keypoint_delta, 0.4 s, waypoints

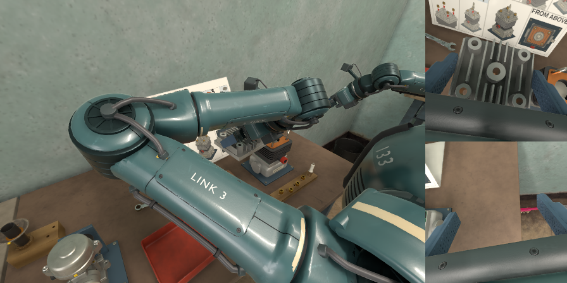R 408 341 693, -49 71 51, 73 1 68, 107. L 69 291 432, -43 71 55, 78 0 62, 101. Base. Camera 525, -1 58 81, 100 2 0

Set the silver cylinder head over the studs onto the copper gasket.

R500500500500499500500499500 L592504523509501495513501522
